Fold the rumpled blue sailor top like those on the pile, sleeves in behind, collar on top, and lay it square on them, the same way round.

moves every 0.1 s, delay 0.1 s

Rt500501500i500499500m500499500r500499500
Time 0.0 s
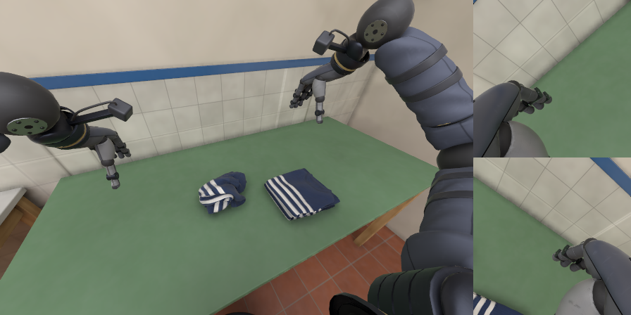C539 R550547362500600500466500594096t515488623i521606624m504606625r487607622l472604602e612548306 L426567322500600500534500406096t515512623i521394624m504394625r487393622l472396602e374546252 E481539

R496503498t500509501i500491501m500491500r500491500l500493504
R489507496t500511501i500487501m500488500r500488500l500491505
R480512492t500514501i500487501m500488500r500488500l501491504
R472517489t500506500i500495500m500495500r500495500l501496502
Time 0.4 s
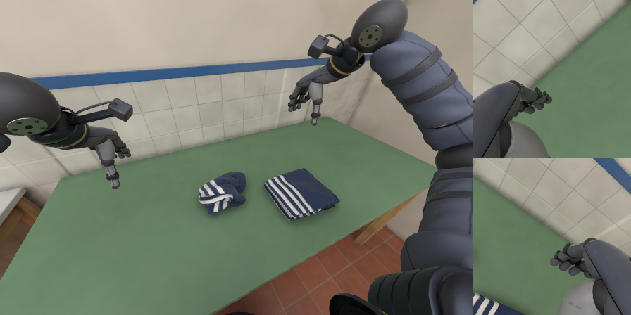C539 R545550360500600500466500594080t515499624i521593625m504595625r487595622l472596607e611549307 L426567322500600500534500406096t515512623i521394624m504394625r487393622l472396602e374546252 E481539

R467520488t500505500i500496500m500495500r500495500l500498501
R466520488t500504500i500499500m500499500l500497501
R467520488t500512500i500494500m500496500r500497500
R468521488t500504500i500499500m500499500l500498501
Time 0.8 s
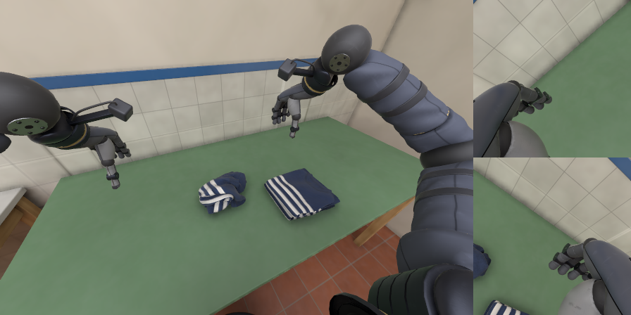C539 R531559355500600500466500594069t515506624i521589626m504592625r488591622l473592608e607550312 L426568322500600500534500406096t515512623i521394624m504394625r487393622l472396602e374546252 E481539

R467520487t500498500m500498500l500499501
R467520487
R467520488l500499500
R467520488
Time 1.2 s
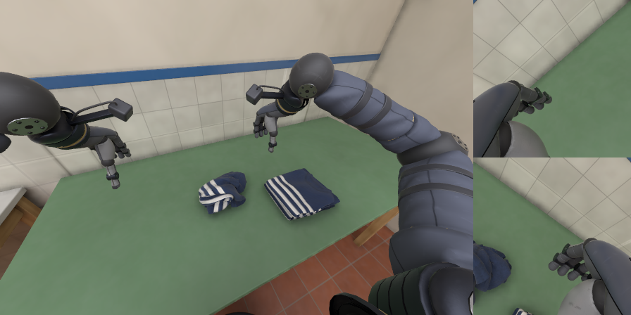C539 R517568349500600500466500594069t515505624i521589626m504590625r488590622l472591609e599552318 L426567322500600500534500406096t515512623i521394624m504394625r487393622l472396602e374546252 E481539

R468521488l500501500
R468521488e477501514
R467520487e474503515
R467519487e471506515
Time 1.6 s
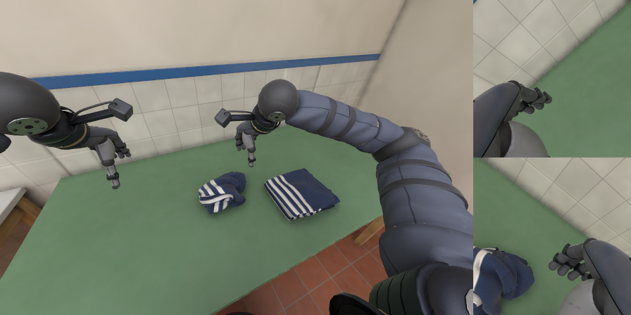C539 R502577344500600500466500594070t515505624i521589626m504590625r488590622l472592608e588553325 L426568322500600500534500406096t515512623i521394624m504394625r487393622l472396602e374546252 E481539

R472518489e474506512
R479514492e480503508
R487508495
hold
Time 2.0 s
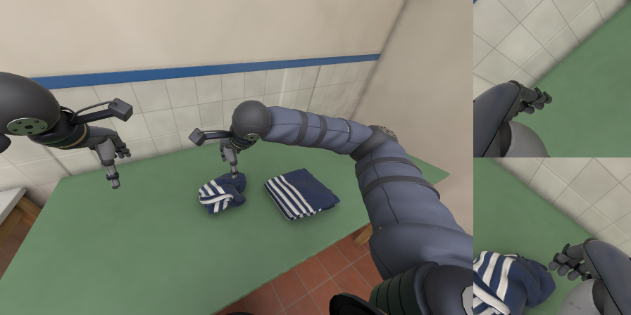C539 R493583340500600500466500594070t515505624i521589626m504590625r488590622l472592608e579555329 L426567322500600500534500406096t515512623i521394624m504394625r487393622l472396602e374546252 E481539

hold
hold
R500501501t500501500m500499500l500498501
R501505504500502500500t500509500i500491500m500491500r500491500l500490501
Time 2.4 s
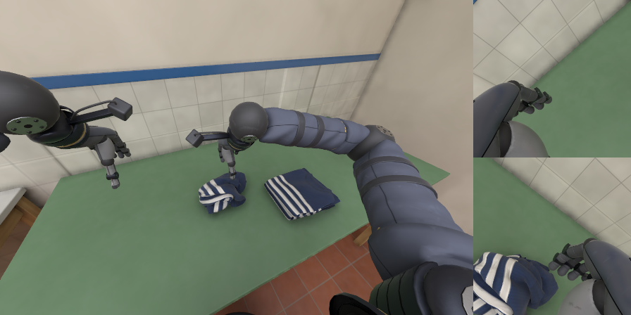C539 R493583340500600500466500594070t515505624i521589626m504590625r488590622l472591608e579555329 L426567322500600500534500406096t515512623i521394624m504394625r487393622l472396602e374546252 E481539

R502511508500503500500t500512500i500489500m500488500r500488500l500489501
R503518513500505500500t500511500i500489500m500488500r500488500l500489500
R504523517500507500500t500503500i500499500m500499500r500494500l500497499
R504525518500508500500t501513498i500494499m500497499r500496500l500498500
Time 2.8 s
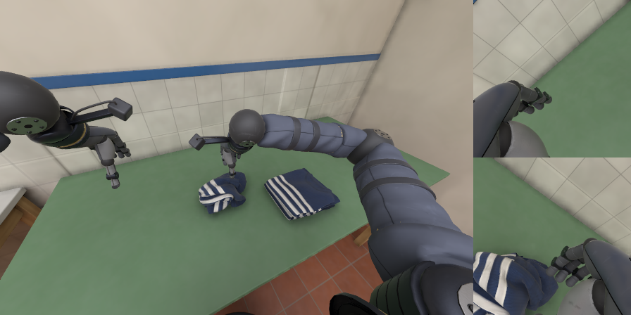C539 R494590345500600500473500596047t515516624i521578626m504578625r488578622l473578609e580558329 L426567322500600500534500406096t515512623i521394624m504394625r487393622l472396602e374546252 E481539

R504525518500508500500t500499500i500499500m500499500r500498500
R503525516500507500500t501510498i500492499m500494499l500499500
R502523512500505500500t499497500i500500501m500498500
R501522508t500498500
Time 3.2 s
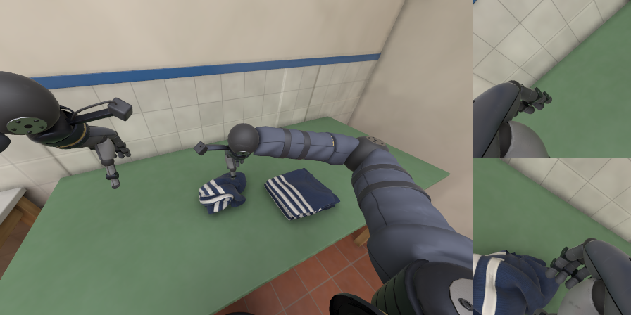C539 R495601352500600499483501599036t516523623i521573625m504575625r488576622l473578609e580563328 L426567322500600500534500406096t515512623i521394624m504394625r487393622l472396602e374546252 E481539

R500521505501501500500i500502500
R500517503501501500500t500498501
R500512501
hold
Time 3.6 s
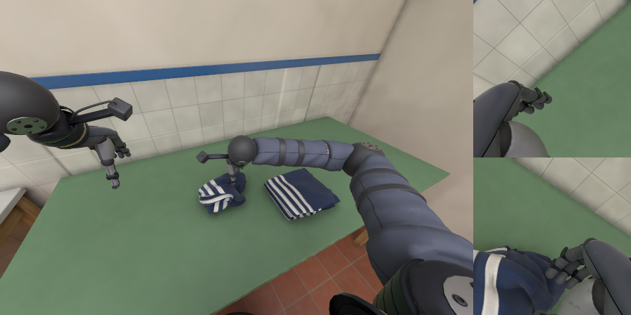C539 R495609354500600500484500599042t515518624i521575625m504575625r488576622l472578609e580567328 L426567322500600500534500406096t515512623i521394624m504394625r487393622l472396602e374546252 E481539

R500501500
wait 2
R500503500
R500507500
R501511500
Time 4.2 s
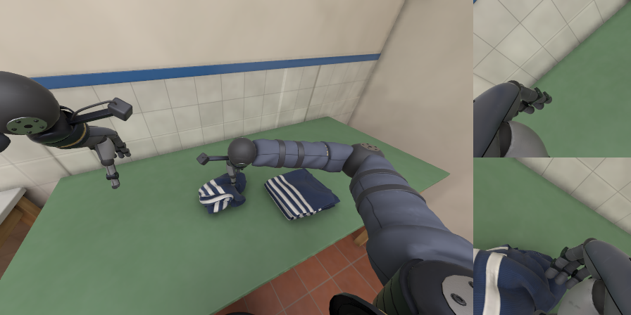C539 R495610354500600500484500599042t515518625i521575625m504575625r488576622l472578609e580568328 L426567322500600500534500406096t515512623i521394624m504394625r487393622l472396602e374546252 E481539

R501514499
R501515500
R501514500500500501500
R501512500
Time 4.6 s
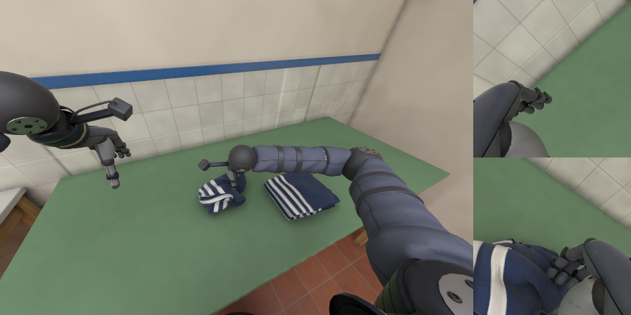C539 R495616354500600500484500599042t515518625i521575625m504575625r488576622l472578609e581571327 L426567322500600500534500406096t515512623i521394624m504394625r487393622l472396602e374546252 E481539

R501508500
R500504500
hold
hold
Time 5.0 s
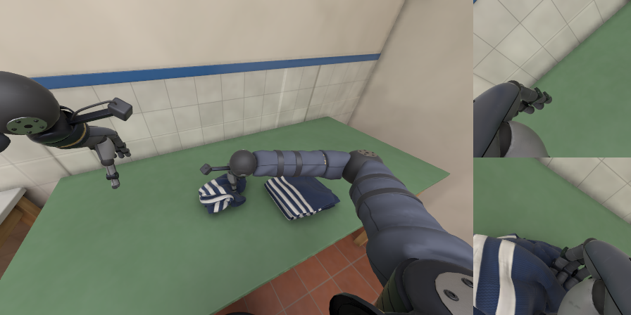C539 R495619354499600500484500599042t515518625i521575625m504575625r488576622l472578609e581572327 L426567322500600500534500406096t515512623i521394624m504394625r487393622l472396602e374546252 E481539

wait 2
Rt500505500i500497500m500497500r500495500l500496500
Ri500496500m500496500l500495500
Rt500505500i500496500m500496500r500495500l500495500
Rt500505500i500496500m500496500r500495500l500495500
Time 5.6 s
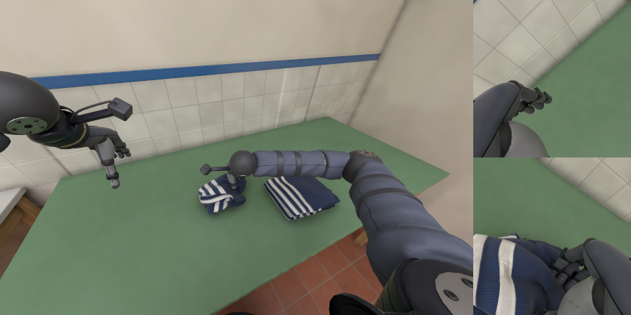C539 R495619354499600500484500599034t515523625i521572625m504572625r488571622l472573609e581572327 L426567322500600500534500406096t515512623i521394624m504394625r487393622l472396602e374546252 E481539

Rt500504500i500496500m500496500r500495500l500495500
Rt500505500i500496500m500496500r500495500l500495500
Rt500505500i500496500m500496500r500495500l500495500
Ri500496500m500496500r500495500l500495500
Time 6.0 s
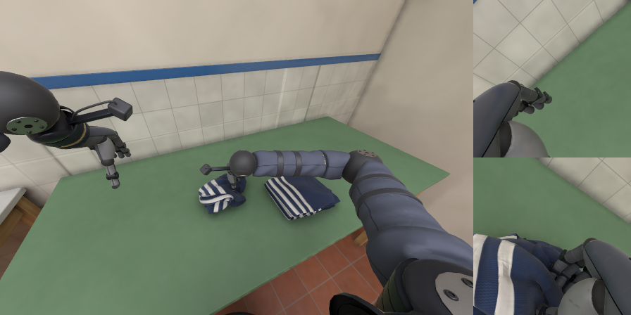C539 R495619354499600500484500599024t515528625i521567625m504567625r488565622l472567609e581572327 L426567322500600500534500406096t515512623i521394624m504394625r487393622l472396602e374546252 E481539

Rt500505500i500496500m500496500r500495500l500495500
Rt500505500i500496500m500496500r500494500l500495500
Rt500505500i500496500m500496500r500494500l500495500
Rt500505500i500495500m500496500r500494500l500495500
